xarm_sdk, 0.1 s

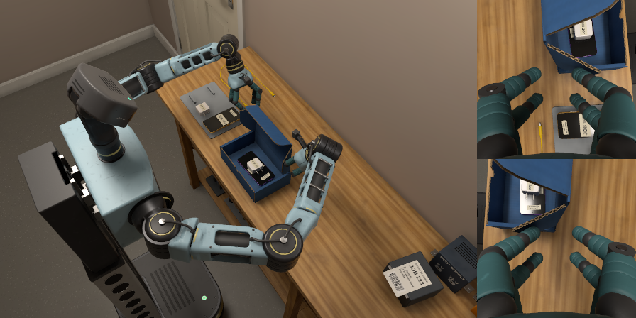R 556 -142 175, 4 48 -87, 99 7 9, 37, tips 19 -26 131, 19 26 131, -19 25 131, -19 -26 131. L 557 155 174, 4 -49 -87, -99 8 -9, 35, tips 18 26 131, 19 -26 131, -19 -26 131, -19 26 131. Base. Camera 26 -693 1252, 28 50 -82, 85 -53 -3
right.set_servo_cartesian([555.9, -141.7, 174.9, 174.1, -28.4, 97.1])
right.set_gripper_position(279)
right.move_thumb(18.7, -26.5, 130.9)
right.move_index(18.6, 26.3, 131.1)
right.move_middle(-18.6, 25.5, 130.9)
right.move_ring(-18.6, -26.0, 130.6)
left.set_servo_cartesian([557.3, 154.5, 174.4, -173.9, -28.9, -97.4])
left.set_gripper_position(268)
left.move_thumb(18.5, 25.5, 131.5)
left.move_index(18.6, -25.9, 131.1)
left.move_middle(-18.6, -25.6, 130.7)
left.move_ring(-18.6, 25.6, 130.7)
base.move(0.0, 0.0, 0.0)

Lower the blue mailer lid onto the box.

right.set_servo_cartesian([552.6, -125.0, 175.1, 174.8, -27.8, 100.8])
right.set_gripper_position(276)
right.move_thumb(18.9, -26.7, 130.6)
right.move_index(18.6, 26.9, 131.1)
right.move_middle(-18.6, 25.5, 130.8)
right.move_ring(-18.6, -26.1, 130.5)
left.set_servo_cartesian([554.3, 138.0, 174.7, -174.2, -28.3, -101.3])
left.set_gripper_position(269)
left.move_thumb(18.7, 26.1, 131.0)
left.move_index(18.6, -26.3, 131.2)
left.move_middle(-18.6, -25.9, 130.8)
left.move_ring(-18.6, 25.1, 130.5)
